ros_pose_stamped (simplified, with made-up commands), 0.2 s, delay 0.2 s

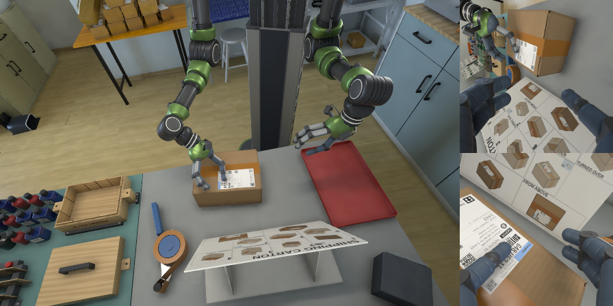R 550 -39 923, 57 62 -54, 82 -44 36, 60, tips 0 -39 146, 12 38 146, -12 38 147. L 395 224 1018, 39 -69 -61, -29 53 -80, 59, tips 0 39 146, 12 -38 146, -12 -38 147. Base. Camera 884 228 1611, -53 -30 -79, -36 93 -11
right_pose: {position: {x: 0.5496, y: -0.0387, z: 0.9235}, orientation: {x: -0.706, y: -0.521, z: -0.472, w: 0.090}}
right_gripper: {position: 0.0596}
right_thumb: {thumb_x: 0.0000, thumb_y: -0.0388, thumb_z: 0.1457}
right_index: {index_x: 0.0115, index_y: 0.0380, index_z: 0.1463}
right_middle: {middle_x: -0.0115, middle_y: 0.0378, middle_z: 0.1465}
left_pose: {position: {x: 0.3947, y: 0.2242, z: 1.0182}, orientation: {x: -0.225, y: 0.867, z: -0.429, w: 0.112}}
left_gripper: {position: 0.0593}
left_thumb: {thumb_x: 0.0000, thumb_y: 0.0387, thumb_z: 0.1455}
left_index: {index_x: 0.0115, index_y: -0.0376, index_z: 0.1464}
left_middle: {middle_x: -0.0115, middle_y: -0.0377, middle_z: 0.1466}
base: {forward: 0.0000, left: 0.0000, turn_left: 0.000}

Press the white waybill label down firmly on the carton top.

right_pose: {position: {x: 0.5490, y: -0.0402, z: 0.9152}, orientation: {x: -0.707, y: -0.521, z: -0.469, w: 0.088}}
right_gripper: {position: 0.0607}
right_thumb: {thumb_x: 0.0000, thumb_y: -0.0395, thumb_z: 0.1453}
right_index: {index_x: 0.0115, index_y: 0.0384, index_z: 0.1464}
right_middle: {middle_x: -0.0115, middle_y: 0.0376, middle_z: 0.1465}
left_pose: {position: {x: 0.3943, y: 0.2248, z: 1.0180}, orientation: {x: -0.225, y: 0.867, z: -0.429, w: 0.112}}
left_gripper: {position: 0.0596}
left_thumb: {thumb_x: 0.0000, thumb_y: 0.0390, thumb_z: 0.1456}
left_index: {index_x: 0.0115, index_y: -0.0380, index_z: 0.1464}
left_middle: {middle_x: -0.0115, middle_y: -0.0381, middle_z: 0.1467}
base: {forward: -0.0001, left: 0.0001, turn_left: 0.000}
